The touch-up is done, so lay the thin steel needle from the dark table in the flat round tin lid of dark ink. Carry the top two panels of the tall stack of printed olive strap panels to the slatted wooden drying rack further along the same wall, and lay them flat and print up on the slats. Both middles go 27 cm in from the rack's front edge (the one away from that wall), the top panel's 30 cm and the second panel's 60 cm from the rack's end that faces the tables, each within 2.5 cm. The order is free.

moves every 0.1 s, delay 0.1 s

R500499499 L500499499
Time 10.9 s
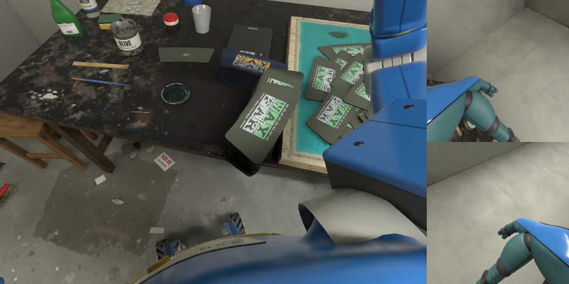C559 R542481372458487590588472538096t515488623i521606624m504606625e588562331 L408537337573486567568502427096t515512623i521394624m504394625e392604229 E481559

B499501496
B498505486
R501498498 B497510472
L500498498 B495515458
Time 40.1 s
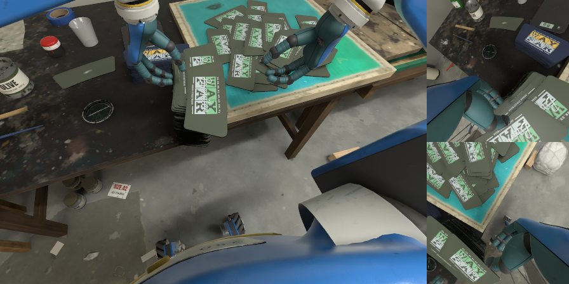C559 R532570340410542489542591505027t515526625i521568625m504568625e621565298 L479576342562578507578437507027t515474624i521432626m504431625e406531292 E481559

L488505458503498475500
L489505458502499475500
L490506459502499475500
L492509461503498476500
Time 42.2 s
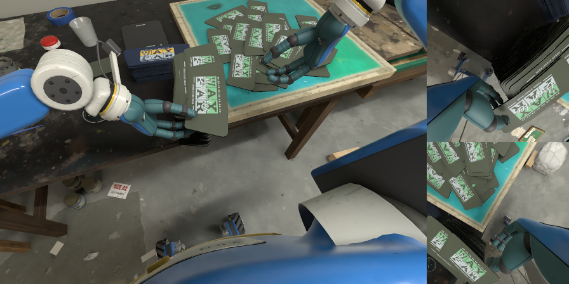C559 R533570340410542490542591505027t515526625i521568625m504568625e621565298 L490587317597521512521402502027t515474624i521432626m504432625e381561266 E481559

L507498500
hold
hold
hold
Lt500495500i500506500m500505500
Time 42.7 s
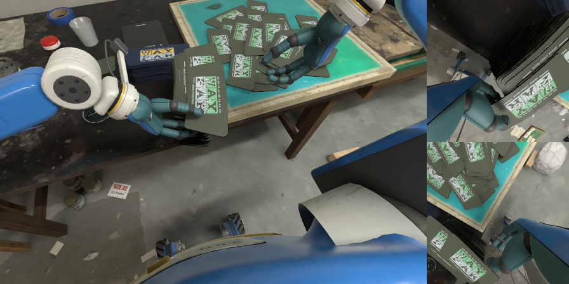C559 R533570340410542490542591505027t515526625i521568625m504568625e621565298 L493586318597521512521402502027t515474624i521432626m504432625e383561268 E481559

hold
Lt500495500i500507499m500505500
Lt500496500i500507499m500505500
Lt500496500i500506500m500505500
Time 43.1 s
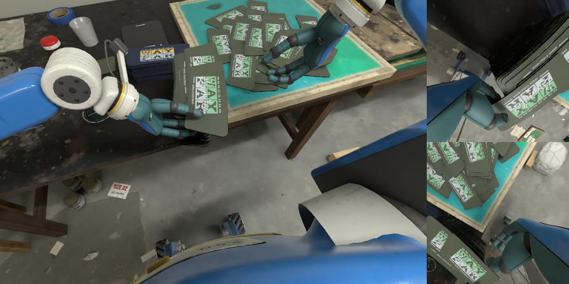C559 R533570340410542490542591505027t515526625i521568625m504568625e621565298 L493586318597521512521402502017t515469624i521439625m504437625e383561268 E481559

Lt500496500m500505500
Lt500496500i500505500m500505500
Lt500496500i500506500m500505500
Lt500496500i500506500m500505500
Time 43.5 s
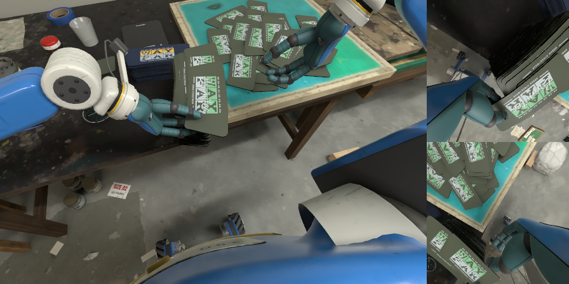C559 R533570340410542490542591505027t515526625i521568625m504568625e621565298 L493586318597521512521402502006t515465624i521445626m504443625e383561268 E481559

Lt500495500m500505500
Lt500497500m500505500
Lt500495498i499505498m500501499
Lt501490496i499508497m500501498
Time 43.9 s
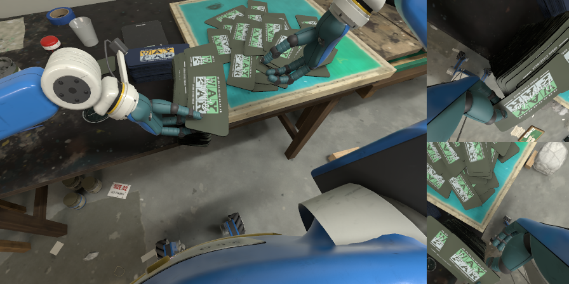C559 R533570340410542490542591505027t515526625i521568625m504568625e621565298 L493586318597521512521402502000t515463625i521448626m504447626e383561268 E481559

Lt501486495i499510496m500502498
Li499509496m500503498
Lm500504498
Li499509496
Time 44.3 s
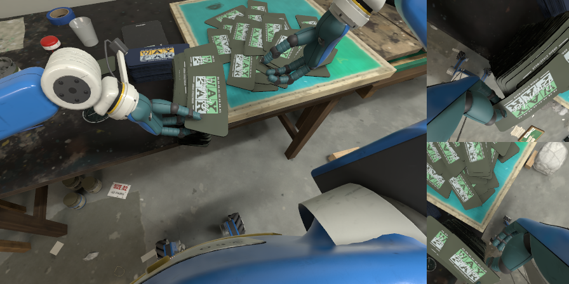C559 R533570340410542490542591505027t515526625i521568625m504568625e621565298 L493586318597521512521402502000t515461624i521449626m504447625e383561268 E481559

L499498499
hold
hold
hold
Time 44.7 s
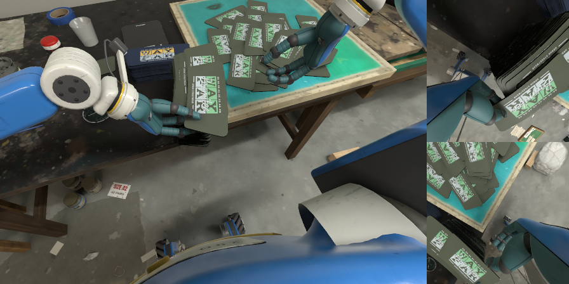C559 R533570340410542490542591505027t515526625i521568625m504568625e621565298 L493586318597521512521402502000t515461624i521449625m504447625e383561268 E481559

L500498498
hold
hold
hold
R498501500500499501500 L499492499505500501500
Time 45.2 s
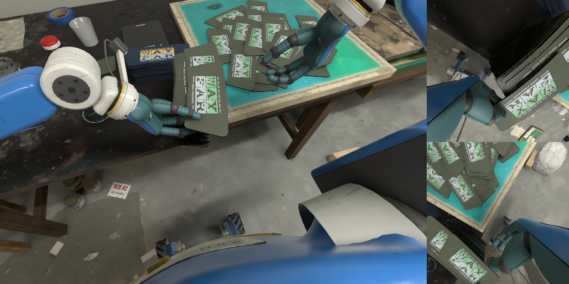C559 R533570340410542490542591505027t515526625i521568625m504568625e621565298 L493586318597521512521402502000t515461624i521449625m504447625e383561268 E481559

R497504501499498502500 L499485499510500501500
R496507502499498504500 L497480498512500501500
R495509503500498505500 L494477498512500501500
R493511504500498505500 L489472497513500501500
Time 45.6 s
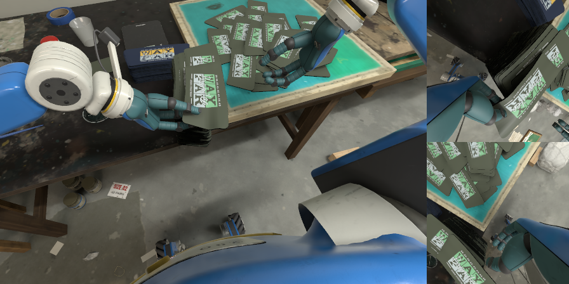C559 R531572341409538487538592505027t515526625i521568625m504568625e621568298 L492580318597521515522403489000t515461624i521449625m504447625e381558267 E481559

R493511504499498505500 L484468496513500501500
R493511504499498506500 L477468495511500502500
R493512504499497506500 L471471494509499502500
R493512504499497506500 L463477492506498501500e480480458
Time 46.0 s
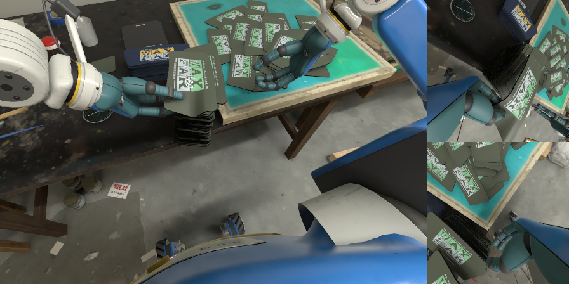C559 R528577343406530483530595505027t515526625i521568625m504568625e619574297 L484568316596521519525407473000t515461624i521449625m504447625e376551260 E481559

R492511504499498506500 L456483490503496501500
R490512502500498505500 L451487489502496501500
R489511501500498504500 L450488489501496501500t502487496m501503499
R488509499 L451488489501496501500
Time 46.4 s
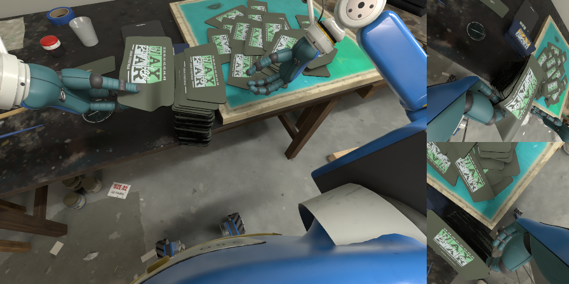C559 R525583345405522479522597505027t515526625i521568625m504568625e616580297 L466561313594522525529409470000t515461624i521449625m504447625e369543240 E481559

R489507498 L451489490501496502500
R491505497500500500500 L452489490501496502500
R492504498 L455489490501496501500
R494502498 L465491492501497501500
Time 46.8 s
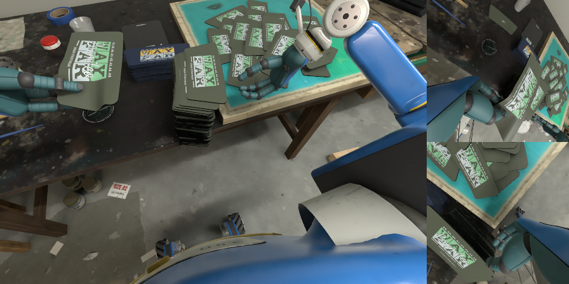C559 R521586345405521478520598504027t515526625i521568625m504568625e615582298 L445557309592523531533410471000t515461624i522449625m505447625e369532216 E481559

R497501498 L477494495500498501500
R499500499 L489496498
L497498499
hold
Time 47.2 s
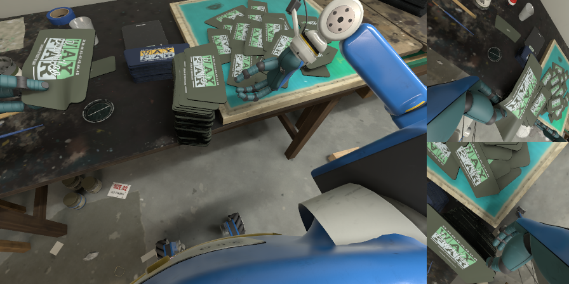C559 R519587344405521478520598505027t515526625i521568625m504568625e614583298 L436555308591524534534410472000t515461624i522449625m505447625e373523205 E481559

R500499499 L500499499
R499499498
R492499497 L500499499
R485499496e492505507
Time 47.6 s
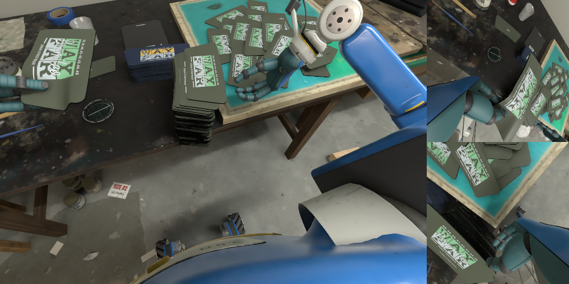C559 R519587344405521478521598504027t515526625i521568625m504568625e614583298 L436555308591524534534410472000t515461624i522449625m505447625e373523205 E481559

R483498496e491506508
R484498496
R487499496 L500499499501500500500
R489499496
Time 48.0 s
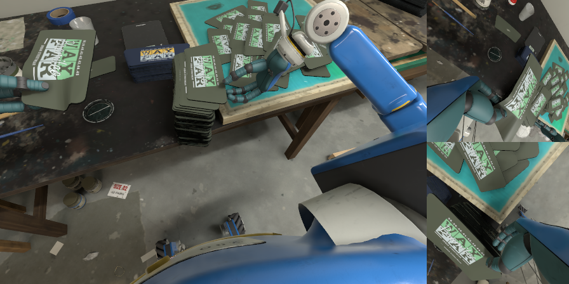C559 R512587343405521478521598505027t515526625i521568625m504568625e610585302 L436555308591524534534410472000t515461624i522449625m505447625e373523205 E481559

R491498497
R492498497
R495499498
Lt503487495
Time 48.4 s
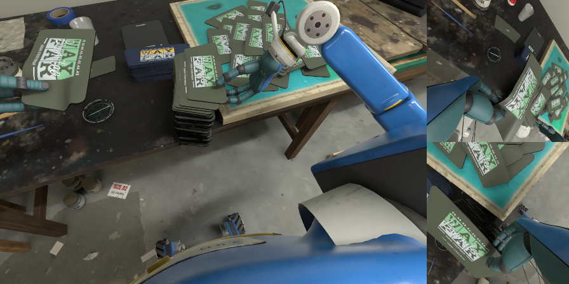C559 R508587342405521478521598505027t515526625i521568625m504568625e608585304 L436555308591524534534411471000t515461624i522449625m505447625e373522205 E481559

hold
hold
Rt500506500i500495500m500495500
hold
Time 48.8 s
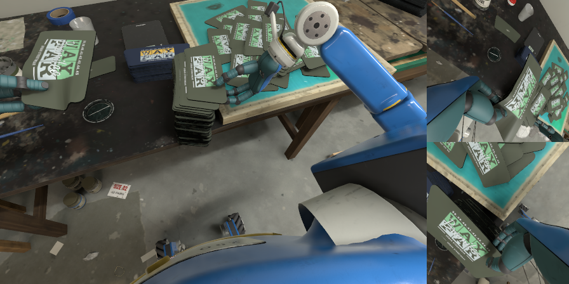C559 R508587342405521478521598505027t515526625i521568625m504568625e608585304 L436555308591524534534411471000t516461624i522449626m505447625e373522205 E481559

Ri500495500
R501498499t500505500i500494500m500495500
Rt500505500i500495500m500495500
Rt500505500i500494500
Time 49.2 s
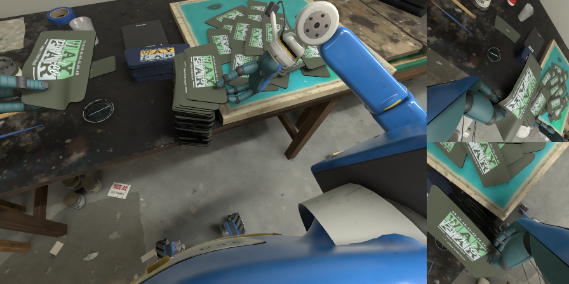C559 R508587342405521478521598505014t515533625i521561626m504562625e608585304 L436555308591524534534411471000t516461624i522449626m505447625e373522205 E481559

Rt500505500i500494500m500495500
Rt500505500i500494500m500495500
Rt500501500i500494500m500495500
Rm500495500
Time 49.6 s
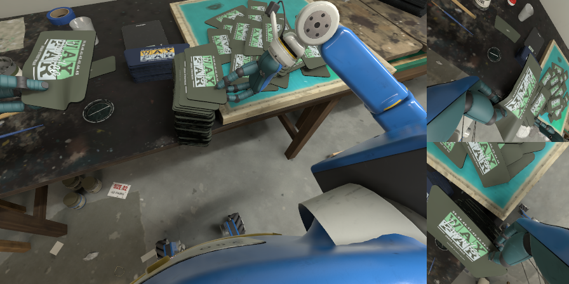C559 R508587342405521478521598505003t515537625i521554626m504556625e608585304 L436555308591524534534411471000t516461624i522449626m505447625e373522205 E481559

Rt500503499i500497499m500499500
Rt501508498i500496498m500500499
Rt501513496i499494497m500499498
Rt501514495i499493497
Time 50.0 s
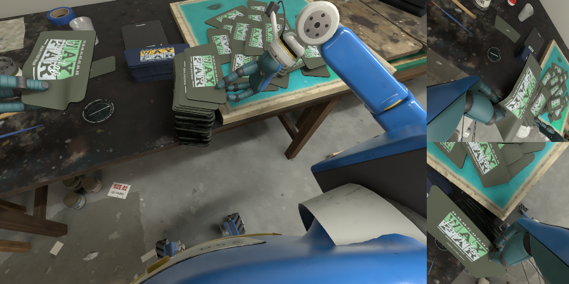C559 R508587342405521478521598504000t515538625i521552626m504554625e608585304 L436555308591524534534411471000t516461624i522449626m505447625e373522205 E481559

R500498499t501512496m500497499
hold
Ri500492497
hold
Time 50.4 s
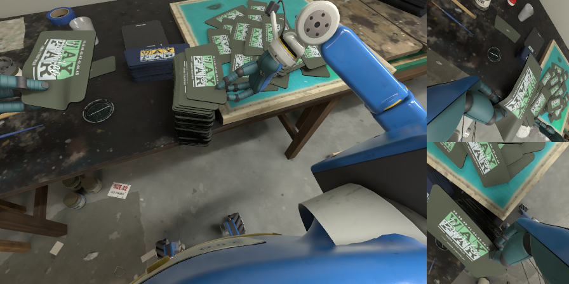C559 R508587342405521478520598504000t515539624i521552626m504554625e608585304 L436555308591524534534411471000t516461624i522449626m505447625e373522205 E481559

hold
R503498500
R506498500
R508498500
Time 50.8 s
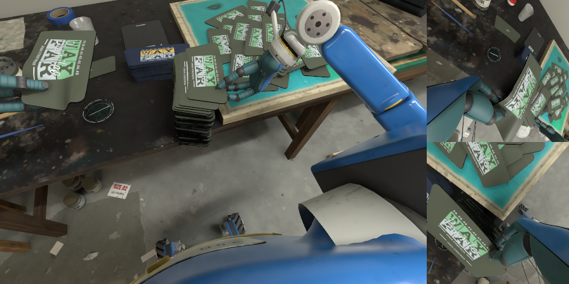C559 R508586342405521478521598504000t515539624i522552626m504553625e608585304 L436555308591524534534411471000t516461624i522449626m505447625e373522205 E481559

R507498500
R505499500
R502499500
hold
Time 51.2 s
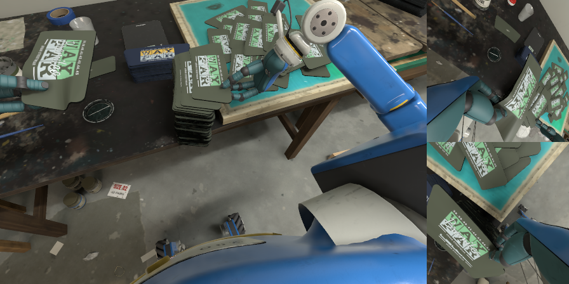C559 R511586342405521478521598504000t515539624i522552626m504553625e610585303 L436555308591524534534411471000t516461624i522449626m505447625e373522205 E481559

hold
Rt501508498i499494498m500498499
Rt500503499i499498499m500499499
Rt500499500i500501500m500501500
Rt500497500i500503500m500504500
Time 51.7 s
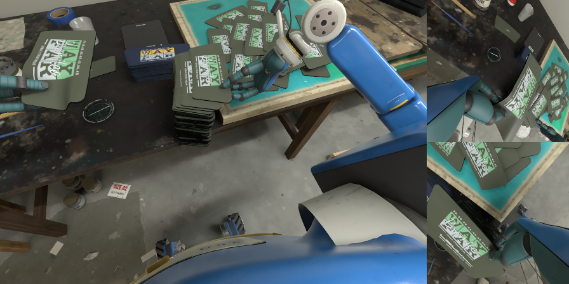C559 R511586342405521478521598504000t515539625i522552626m504553625e610585303 L436555308591524534534411471000t516461624i522449626m505447625e373522205 E481559

Rt500495500i501506500m500506500
Rt500487499i500514500m500512500
Rt500491500
Ri499508500
